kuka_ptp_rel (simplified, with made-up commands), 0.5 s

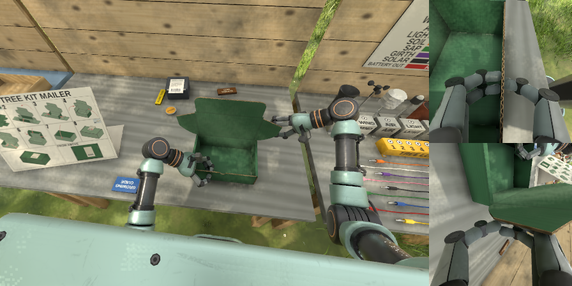R joints 24 16 89 68 -100 -72, 544 -154 142, 8 78 -63, 0 63 78, 0, tips 0 -8 130, 12 4 130, -12 5 130. L joints -6 -3 113 47 -102 12, 380 51 49, 1 -75 -66, -100 0 -1, 0, tips 0 10 128, 12 -5 130, -12 -6 129. Torso joints 711. Base. Head 7 56. Camera 122 8 661, 55 7 -83, 12 -99 0

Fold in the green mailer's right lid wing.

R: PTP_REL {A1 -19.51, A2 -10.40, A3 20.46, A4 -9.69, A5 18.08, A6 3.70}
R: SET_thumb({thumb_x 0.0, thumb_y 2.2, thumb_z -2.6})
R: SET_index({index_x 0.0, index_y -3.8, index_z -1.7})
R: SET_middle({middle_x 0.0, middle_y -4.6, middle_z -2.0})
L: PTP_REL {A1 0.24, A2 0.46, A3 -0.38, A4 0.54, A5 0.22, A6 0.08}
